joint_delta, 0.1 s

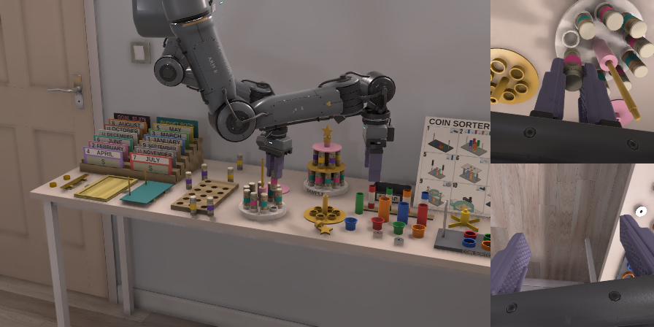R joints 13 -4 -21 89 6 -103 15, 483 -87 287, 0 0 -100, 0 100 0, 94. L joints -30 11 -1 108 -38 -77 95, 223 252 147, -3 3 -100, -79 61 4, 19. Torso joints 786. Base. Camera 309 -1626 824, -9 94 -32, 100 9 -1

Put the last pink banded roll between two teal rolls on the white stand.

L497495504500513500511498
